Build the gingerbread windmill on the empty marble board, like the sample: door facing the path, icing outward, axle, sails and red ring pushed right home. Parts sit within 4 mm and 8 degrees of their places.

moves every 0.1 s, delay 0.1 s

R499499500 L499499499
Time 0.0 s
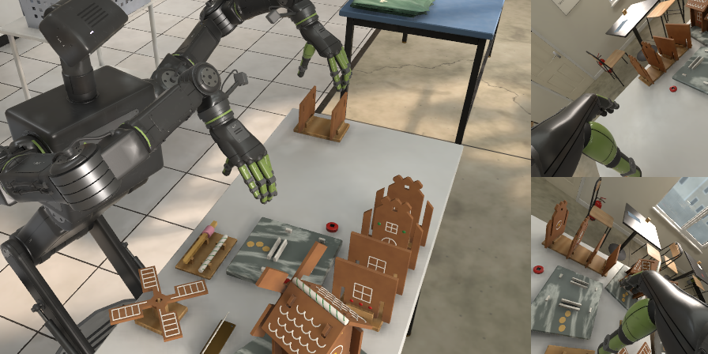C537 R487676486500600501579500439096t515488623i521606624m504606625r487607622l472604602e423639438 L531667578499600500421500561096t515512623i521394624m504394625r487393622l472396602e464652641

R499497500 L499496499
R499491499e501492501 L499490499e500492500
R498483499e501483501 L499483500e499483501
R498476499e501477501 L499476500e499478501
R499473499e500476502 L498472499e501477499
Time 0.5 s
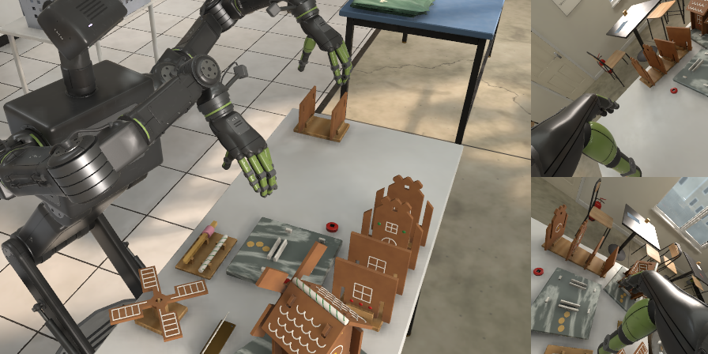C537 R487671486500600501579500439096t515488623i521606624m504606625r487607622l472604602e423635438 L531662579499600499421500561096t515512623i521394624m504394625r487393622l472396602e464648641

R499474499e500477503 L499473499e502479499
R499478500e501480502 L499478499e501482500
R499480500e501480501 L499480500e500482500
R499480500e501480501 L498480500e499481501
R498479500e501480501 L498478499e499480501
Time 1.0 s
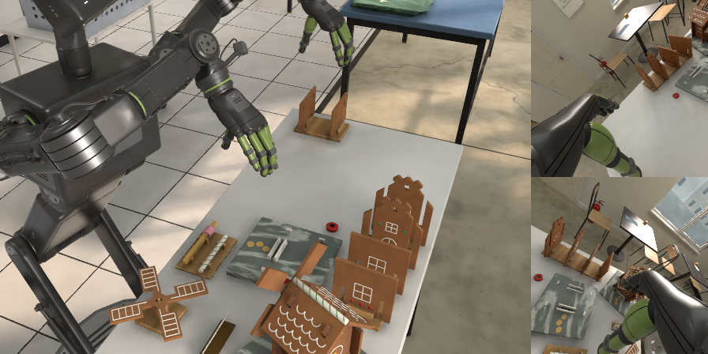C537 R487658486500600501579500439096t515488623i521606624m504606625r487607622l472604602e423623439 L531649578499600500421500561096t515512623i521394624m504394625r487393622l472396602e465637640

R498479500e501480501 L498479499e499480500
R498483499e501482501 L498482500e498481501
R498488499e502486500 L498488500e497484502
hold
hold
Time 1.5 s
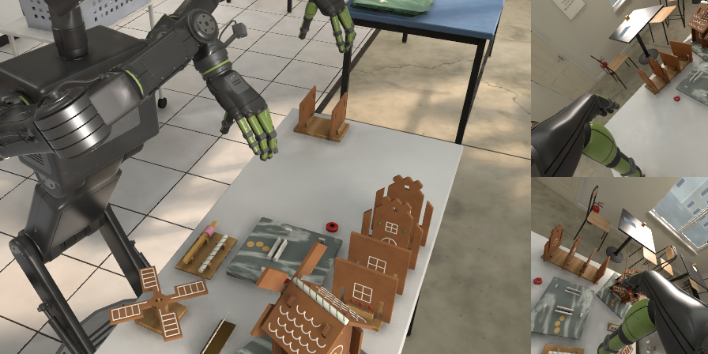C537 R487650486500600501579500439096t515488623i521606624m504606625r487607622l472604602e423613438 L531641578499600500421500561096t515512623i521394624m504394625r487393622l472396602e464626641

hold
hold
hold
R498499500
R498500501501500500500
R498502503504501500500
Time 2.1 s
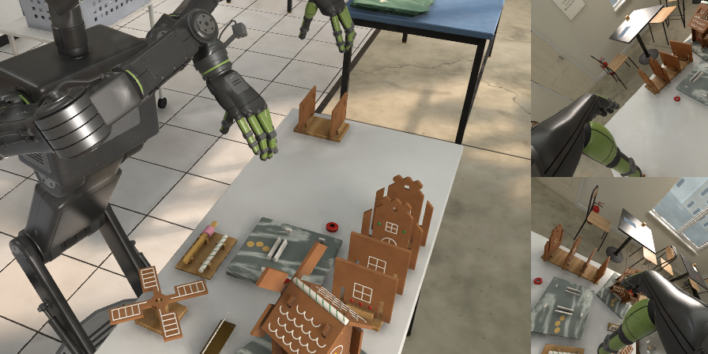C537 R487650486500600501579501439096t515488623i521606624m504606625r487607622l472604602e423613438 L531641578499600500421500561096t515512623i521394624m504394625r487393622l472396602e464626641

R497503506507501501500e500502499
R496504508510502502500e500502498
R494506511513503503500e500505496
R493507514517504504500e500507495
R492507517520505505500e499509494
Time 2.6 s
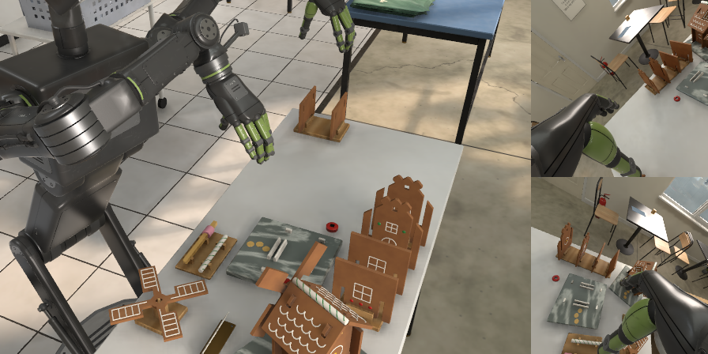C537 R486653491497598519576515437096t515488623i521606624m504606625r487607622l472604602e423615436 L531641578499600500421500561096t515512623i521394624m504394625r487393622l472396602e464626641

R491505520523506505500e499510493
R490503522525508507500e498512491
R489500524528509509500e498513491
R489497525531511511500e497515490
R488491526533513513500e497516490
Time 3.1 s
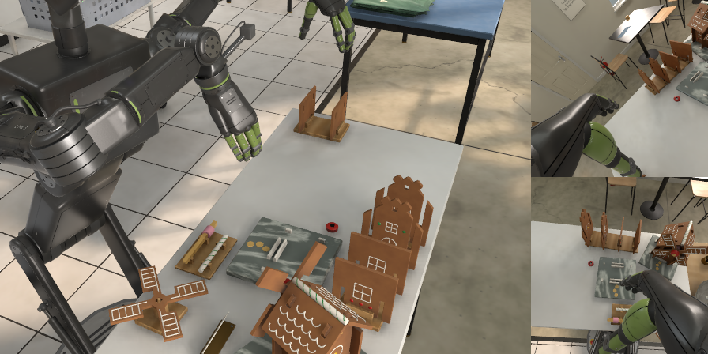C537 R481655505490578562563553443096t515488623i521606624m504606625r487607622l472604602e422621432 L531641578499600500421500561096t515512623i521394624m504394625r487393622l472396602e464626641

R488485525535515516500e496516490
R490479523537516519500e495519489
R492473519538518522500e495521489
R495466513540519525500e493522488
R499462506541519529500e492523488
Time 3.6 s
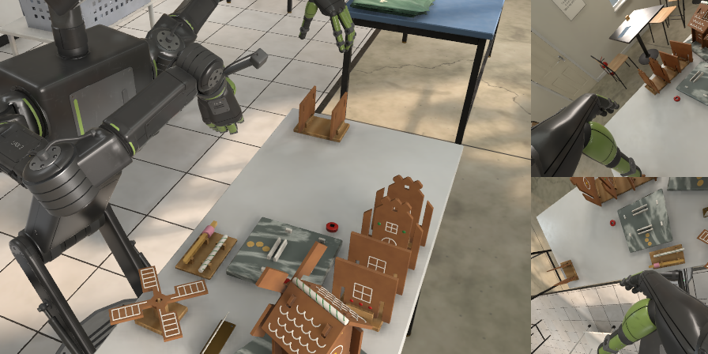C537 R477642519500518598522596483096t515488623i521606624m504606625r487607622l472604602e419630425 L531641578499600500421500561096t515512623i521394624m504394625r487393622l472396602e464626641

R503459498542519533500e490523488
R508457489543519537500e491523490
R513459479544517539500e489525490
R517462469544515541500e488525490
R521468459545514545500e485526490
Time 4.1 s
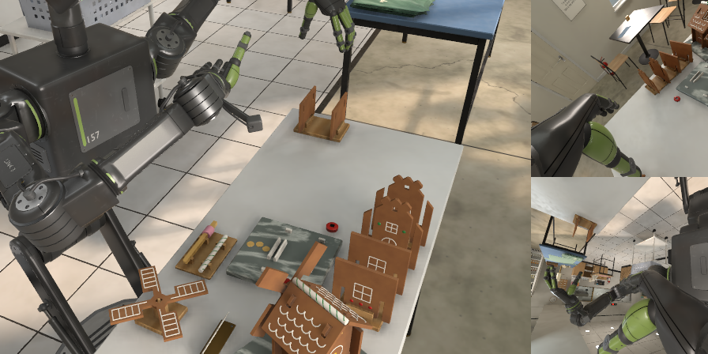C537 R485615510550454574462565566096t515488623i521606624m504606625r487607622l472604602e411645418 L531641578499600500421500561096t515512623i521394624m504394625r487393622l472396602e464626641

R524475450547511547500e486526492
R526483443548509547500e484525492
R526496438549506548500e483525493
R525507436551504548500e482525494
R522518435551502547500e481524495
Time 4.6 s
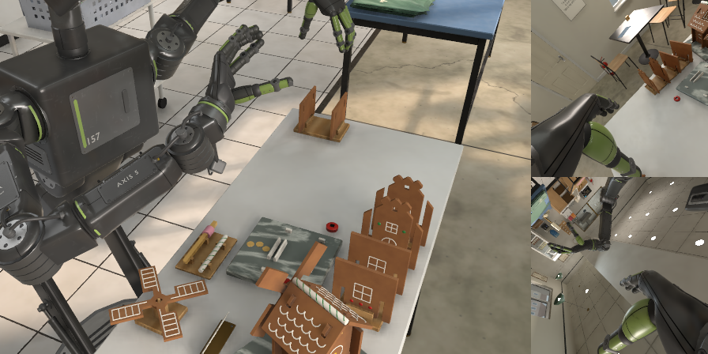C537 R500610481591473531460462584096t515488623i521606624m504606625r487607622l472604602e404655414 L531641578499600500421500561096t515512623i521394624m504394625r487393622l472396602e464626641

R518527436552501545500e479523495
R513535435552503542500e477520495
R508541431548507540500
R499543425539512536500
R488541421526517531500
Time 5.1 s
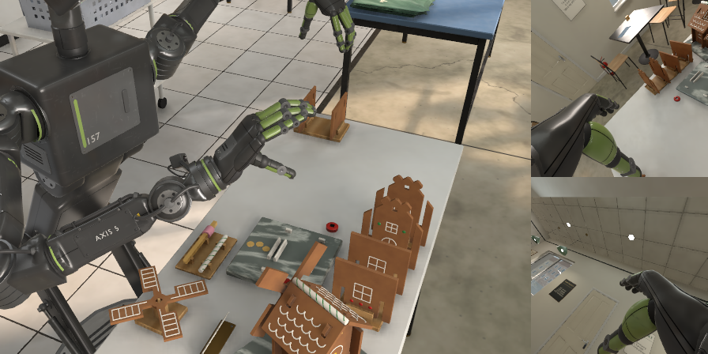C537 R508632440592532525531405505096t515488623i521606624m504606625r487607622l472604602e388667410 L531641578499600500421500561096t515512623i521394624m504394625r487393622l472396602e464626641

R477536423512519528500e466503493
R468530430503518526500e469502495
R460528439499515525500e469499496
R454526446497512524500e469495496
R450525453497509524500e469494497 L499499500
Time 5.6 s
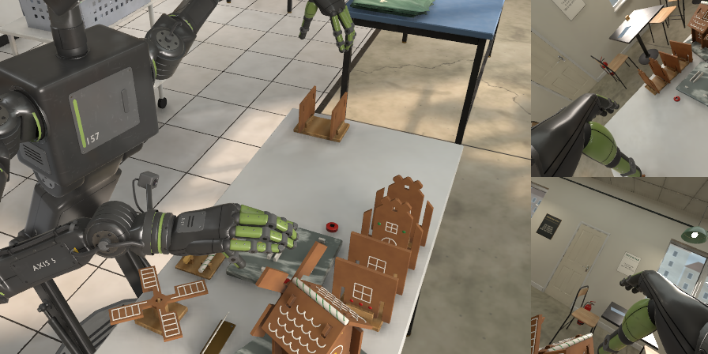C537 R490651404571570504569431481096t515488623i521606624m504606625r487607622l472604602e370667407 L531641578499600500421500561096t515512623i521394624m504394625r487393622l472396602e464626641

R446524460498506523500e470493498
R444520466498504522500e471494500
R443518471498502522500e473494501
R445514477499501520500e476492501
R447511483500500518500e477492502
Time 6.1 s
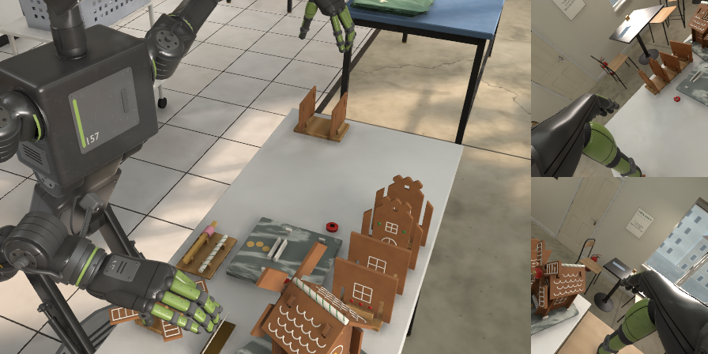C537 R459663386538592497590462478096t515488623i521606624m504606625r487607622l472604602e354663407 L531641578499600500421500561096t515512623i521394624m504394625r487393622l472396602e464626641

R448508488500499517500e480492502
R452505492500498515500e483492502
R457503494500497514500e483493503
R462500497501497512500e487491502
R466500499501497510500e489493502
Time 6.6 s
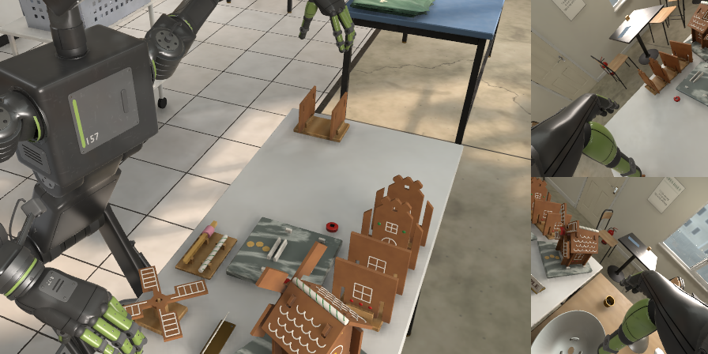C537 R436667382514599498597486481096t515488623i521606624m504606625r487607622l472604602e345660408 L531641578499600500421500561096t515512623i521394624m504394625r487393622l472396602e464626641

R471499500501497508500e491495502
R476499500501497507500e492496502
R482498500501498505500e496498501
R487498500500499504500e496498501
R493499501500499502500
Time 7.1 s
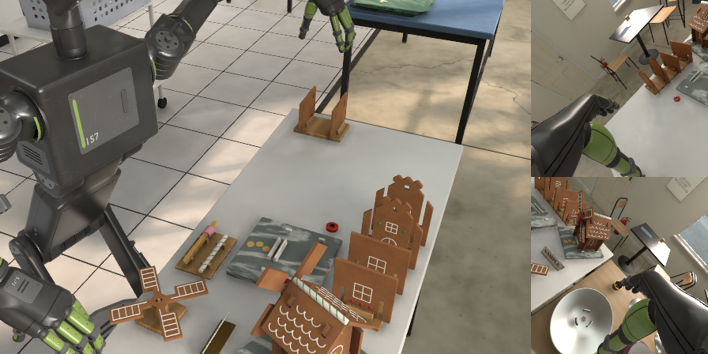C537 R421667381500600500599500485096t515488623i521606624m504606625r487607622l472604602e339657410 L531641578499600500421500561096t515512623i521394624m504394625r487393622l472396602e464626641

R497499501
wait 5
R499499501
R499498501
hold
hold
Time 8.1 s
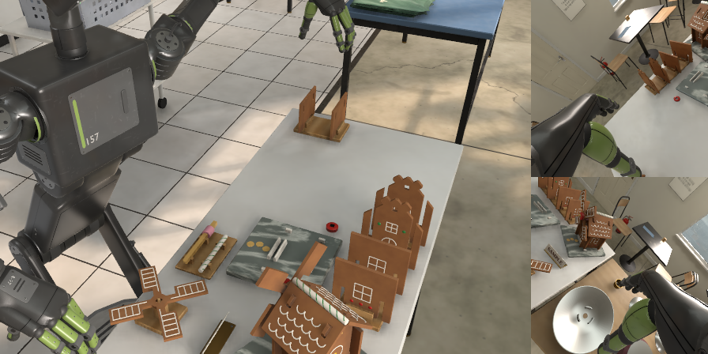C537 R421666382500600500599500486096t515488623i521606624m504606625r487607622l472604602e339657410 L531641578499600500421500561096t515512623i521394624m504394625r487393622l472396602e464626641

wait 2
Li501500500r500507501l500501500
Li502500500m501500500r500533498l502518507
Lm502500500r502561474l505549500
Li502500500r502555453l507562474
Lr504530452l505543455
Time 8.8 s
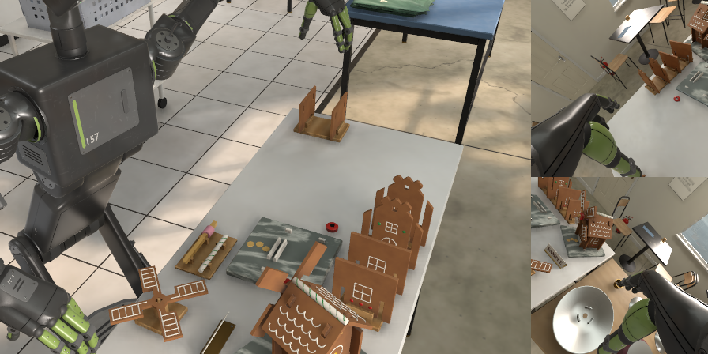C537 R421666382500600500599500486096t515488623i521606624m504606625r487607622l472604602e339657410 L531641578499600500421500561096t515512623i523395624m505394625r486445608l474432608e464626641

Lr502507473l503515461
Lr500501491l501500480
Lr500500495
L500498498500501499500t500490501i500514501m500511500r500499496l501500497
L502497494500504499500t500488501i500515501m500512500
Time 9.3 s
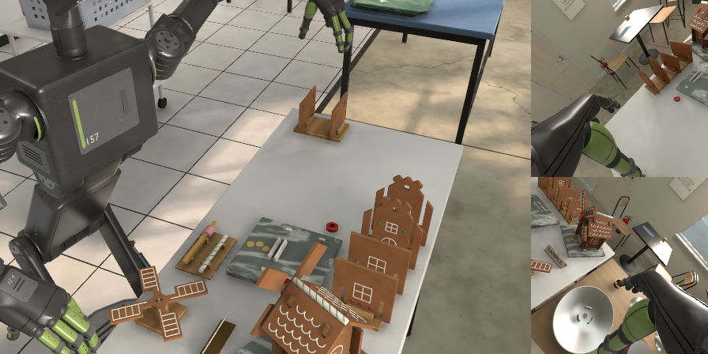C537 R421666382500600500599500486096t515488623i521606624m504606625r487607622l472604602e339657410 L531641578500600500421500561096t515510624i524398625m506396625r490460568l479461561e464626641

L506500487501508498500t500487501i500513500m500512500l500500499
L511505478501512496500t500488500i500511500m500512500
L514510472501515494500t500487500i500512500m500512500
L515514469501516494500t500488500i500512500m500512500
L515515470501516494500t500489500i500512500m500512500
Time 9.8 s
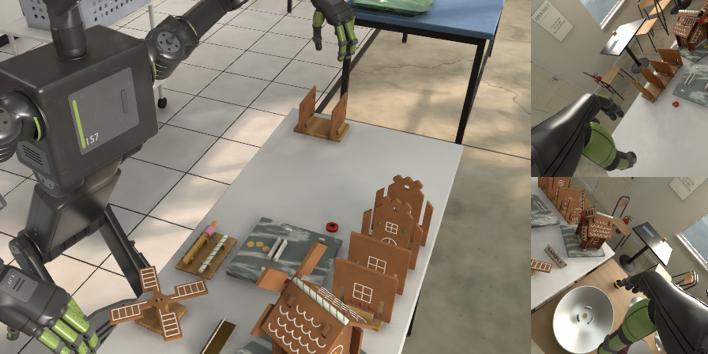C537 R421666382500600500599500486096t515488623i521606624m504606625r487607622l472604602e339657410 L537645566507600501437504578055t515489624i524421626m506417625r490459567l479461560e478634635

L514516471501517494500t500490500i500512500m500512500e536539477
L514516471501517494500t500490500i500505500m500512500e537545471
L514516470501517494500t500491500i500505500m500505500e531540469
L514517470501517494500t500497500i500502500m500504500e524530471
L513517471501517494500t500497500e519523473
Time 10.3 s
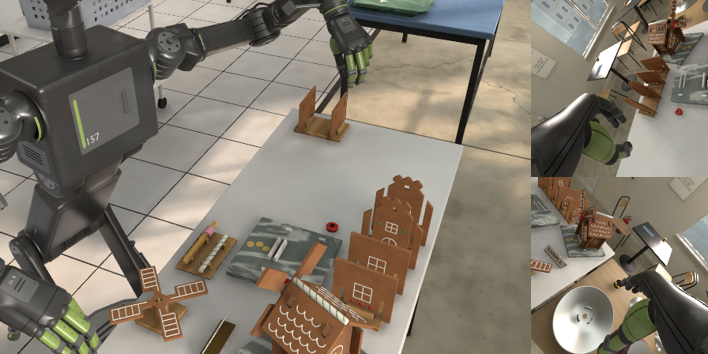C537 R421666382500600500599500486096t515488623i521606624m504606625r487607622l472604602e339657410 L545654551517599499463507592030t515476625i524431626m506431625r490459567l479461560e493651623

L513517473501517493500t500496499i499503499m500504499r500500499e516519474
L513518473501517493500t500498500i500501500m501501500
L513519472501517494500
L514519472501517494500i500499500m500499500
L514519472501517494500
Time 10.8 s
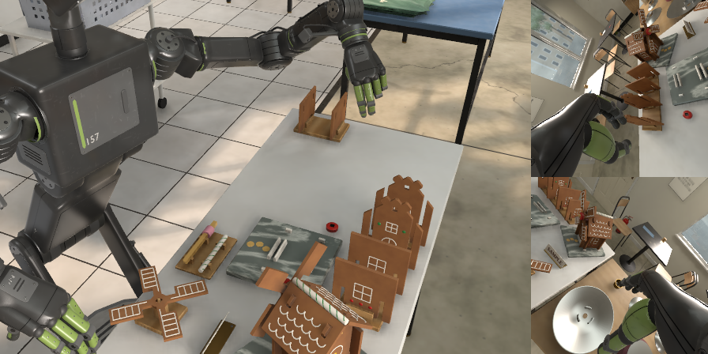C537 R421666382500600500599500486096t515488623i521606624m504606625r487607622l472604602e339657410 L553664535527596494495508600026t515474624i524433626m507433625r490460566l479461560e502662609

L514519472501517494500
L514519473501517494500
L514520475501516493500
L514520476501516493500
L513521477501516494500
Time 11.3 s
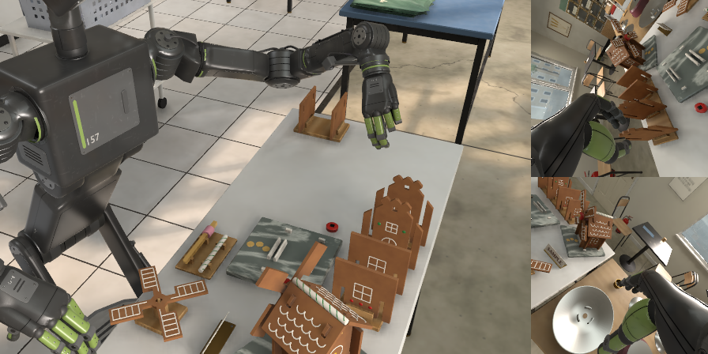C537 R421666382500600500599500486096t515488623i521606624m504606625r487607622l472604602e339657410 L563677519535593485530504595026t515474625i523433625m506433625r490460566l479461560e508667590

L511518480501514495500
L508514487501510496500
L505509494500507497500
hold
hold
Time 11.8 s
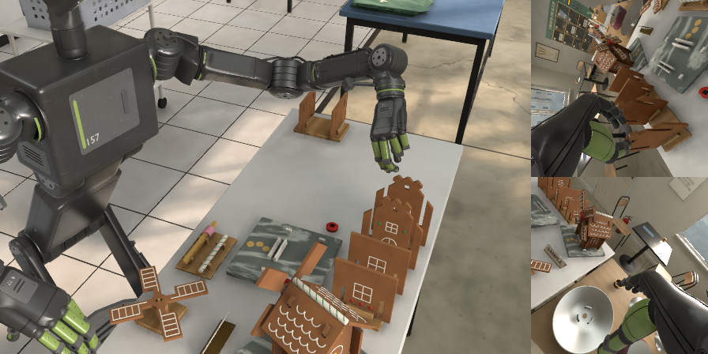C537 R421666381500600500599500486096t515488623i521606624m504606625r487607622l472604602e338656410 L567684512537591480546501589026t515474625i523433625m506433625r490460566l479461560e509668582

hold
L500499501
hold
hold
hold
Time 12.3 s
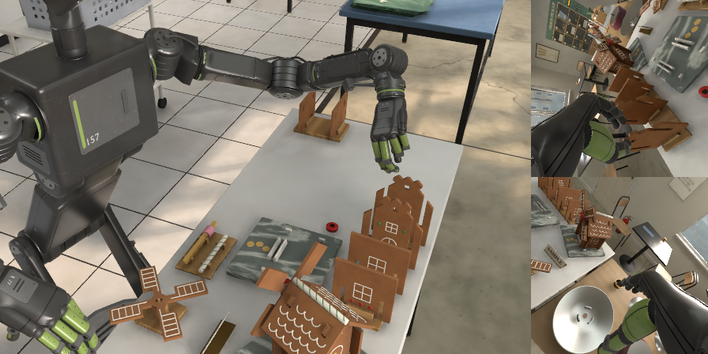C537 R421666381500600500599500486096t515488623i521606624m504606625r487607622l472604602e338657410 L567684512537591480546501589026t515474625i523433625m506433625r490460566l479461560e509668582

hold
L498498502
hold
L499498502
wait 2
L501507499500500501500
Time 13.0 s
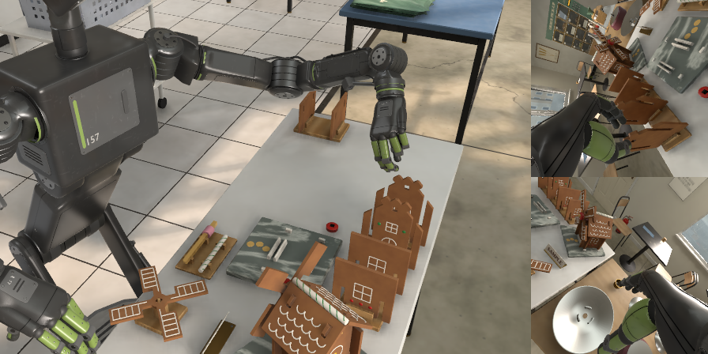C537 R421666382500600500599500486096t515488623i521606624m504606625r487607622l472604602e338656410 L567684512537591480546501589026t515474625i523433625m506433625r490460566l479461560e509668582

L503516498
L505521496501500501500
L506521496
L507518496
L506516498
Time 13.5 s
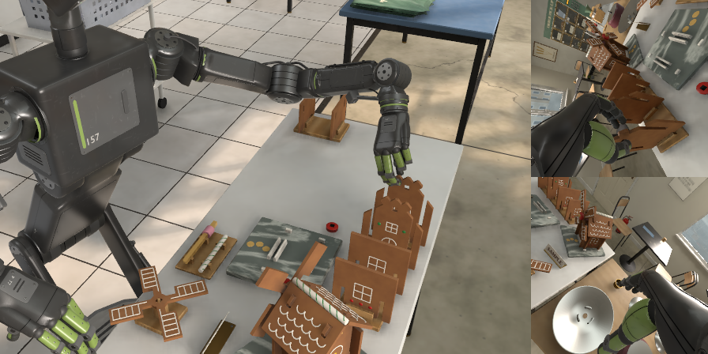C537 R421666381500600500599500486096t515488623i521606624m504606625r487607622l472604602e339657410 L570693510535592481546501589026t515474625i523433625m506433625r490460566l479461560e509670579

L503508499
L500502500
hold
Lt500494500i500504500m500504500
hold
Lt500494500i500504500m500504500
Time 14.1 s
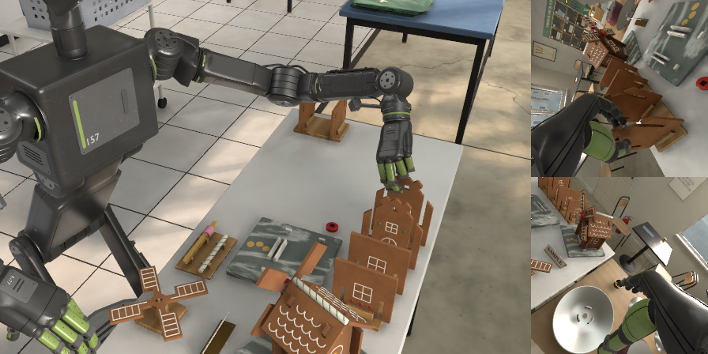C537 R421666382500600500599500486096t515488623i521606624m504606625r487607622l472604602e338656410 L571696509536591481546501589022t515471625i523435625m506435625r490460566l479461560e509671578

Lt500495500i500504500m500504500
Lt500495500i500504500m500504500
Lt500495500i500504500m500504500
Lt500495500i500504500m500505500
Lt500495500i500504500m500505500
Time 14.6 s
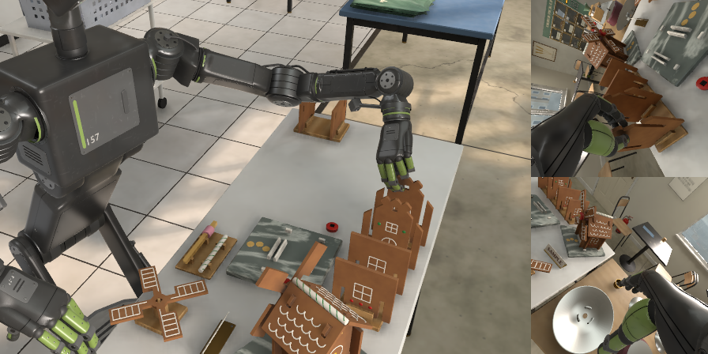C537 R421666382500600500599500486096t515488623i521606624m504606625r487607622l472604602e338656410 L571696509536591481546501589008t515463625i523441625m506441625r490460566l479461560e509672578

Lt500495500i500505500m500505500
Lt500498499i500501500m500501500
Lt501492497i499502499m500502498r500500499l500500499
Lt501486495i499504498m500505497r500500497l500500497
Lt502484494i499506497m500507496l501500497
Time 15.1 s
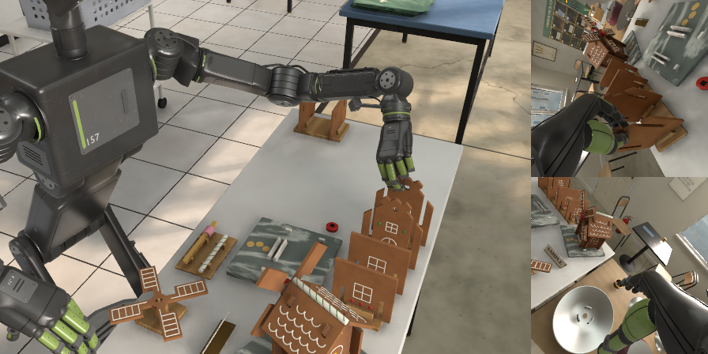C537 R421666381500600500599500486096t515488623i521606624m504606625r487607622l472604602e338656410 L571696509536591481546501589004t515461625i523443626m506443625r490460565l479461559e509671578

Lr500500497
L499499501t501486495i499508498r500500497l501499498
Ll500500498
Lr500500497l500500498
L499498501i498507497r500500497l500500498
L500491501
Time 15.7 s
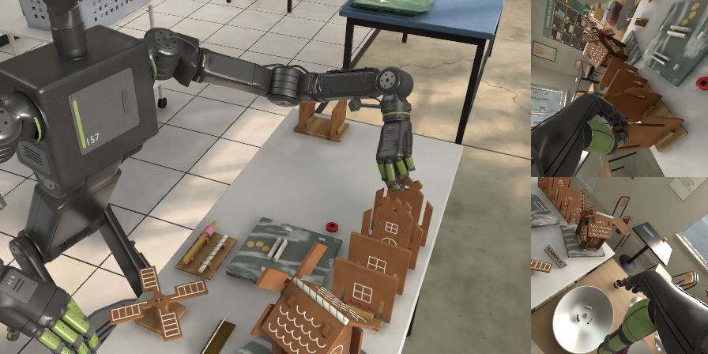C537 R421666382500600500599500486096t515488623i521606624m504606625r487607622l472604602e338656410 L571696509536591481546501589002t515461624i524444626m507443625r491460560l479460555e509672578

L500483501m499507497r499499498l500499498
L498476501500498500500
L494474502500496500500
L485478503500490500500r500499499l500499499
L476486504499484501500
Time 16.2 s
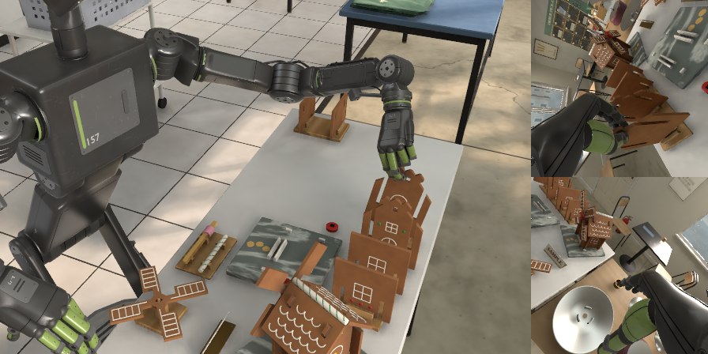C537 R421666381500600500599500486096t515488623i521606624m504606625r487607622l472604602e338656410 L570688509536592482543501590002t515461624i523443625m506443625r490459558l479459552e510668578

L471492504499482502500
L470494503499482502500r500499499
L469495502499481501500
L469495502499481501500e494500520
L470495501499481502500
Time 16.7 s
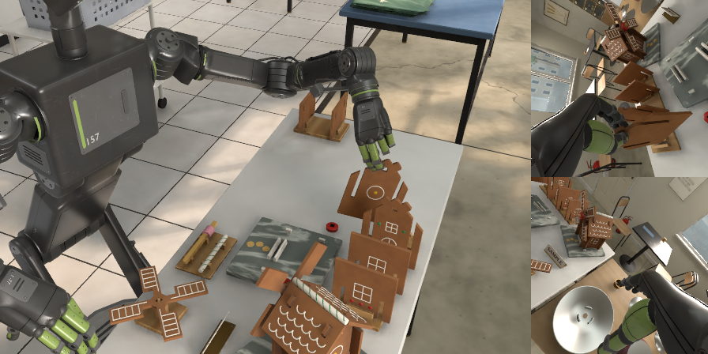C537 R421666382500600500599500486096t515488623i521606624m504606625r487607622l472604602e339656410 L556683511539592494512502599002t515461624i523443625m506443625r490458556l478458551e505673591

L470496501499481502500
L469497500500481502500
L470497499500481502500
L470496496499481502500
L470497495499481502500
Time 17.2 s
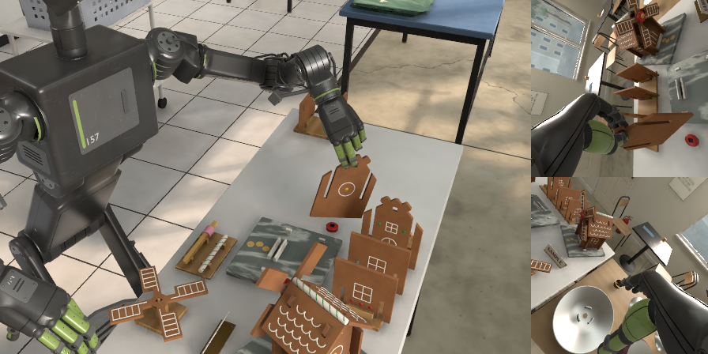C537 R421666382500600500599500486096t515488623i521606624m504606625r487607622l472604602e339657410 L540682511536593507477502597002t515461624i523443625m506443625r490458556l478458551e504673595

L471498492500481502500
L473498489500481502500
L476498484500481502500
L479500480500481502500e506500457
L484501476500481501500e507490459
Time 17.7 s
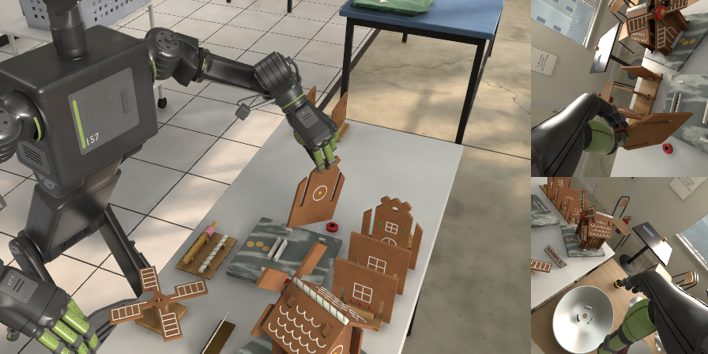C537 R421666381500600500599500486096t515488623i521606624m504606625r487607622l472604602e339657410 L525681506529594518444501583002t515461624i523443625m506443625r490458556l478458551e507675581

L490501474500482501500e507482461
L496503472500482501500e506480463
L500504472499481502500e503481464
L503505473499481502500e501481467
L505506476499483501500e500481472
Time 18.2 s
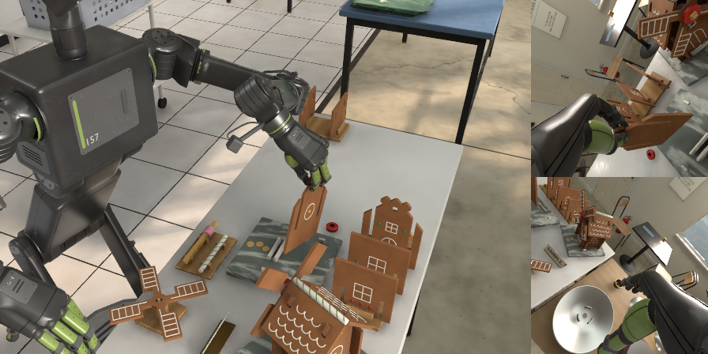C537 R421666381500600500599500486096t515488623i521606624m504606625r487607622l472604602e339656410 L520683491518594527419499558002t515461624i523443625m506443625r490458556l478458551e510667560

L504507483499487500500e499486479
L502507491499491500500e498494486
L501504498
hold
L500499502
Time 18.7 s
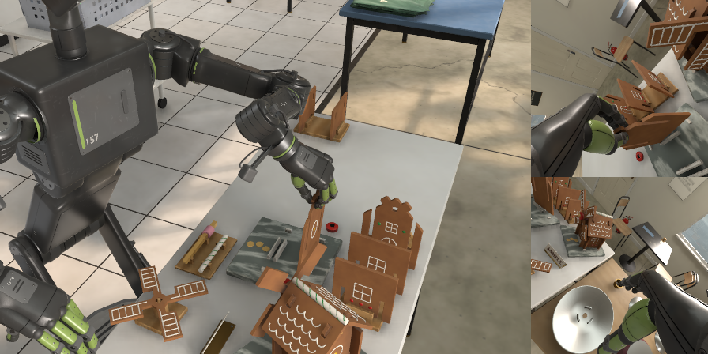C537 R421666381500600500599500486096t515488623i521606624m504606625r487607622l472604602e338656410 L522687483511595530408499539002t515461624i523443625m506443625r490458556l478458551e509662550

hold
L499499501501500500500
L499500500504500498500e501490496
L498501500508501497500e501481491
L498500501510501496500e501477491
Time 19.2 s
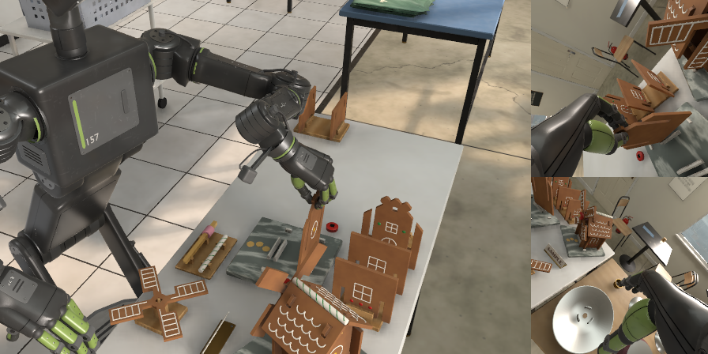C537 R421666381500600500599500486096t515488623i521606624m504606625r487607622l472604602e338656410 L522688483512594532408499540002t515461624i523443625m506443625r490458556l478458551e509660549

L498501501509501495500e500479491
L499504501506501497500
L499507501503500499500e499494495
L500506502e500495499
L501502503e500495499
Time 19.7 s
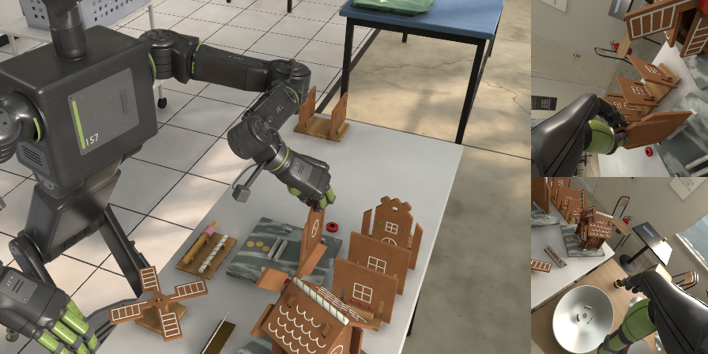C537 R421666381500600500599500486096t515488623i521606624m504606625r487607622l472604602e339657410 L521690483518588544409498541002t515461624i523443625m506443625r490458556l478458551e509652546

L501501504500500500500e501494502
L500500504501500500500e501494502
L498501500502500499500e499492495
L497504496504500498500e496492487
L496505493505500498500e495495485
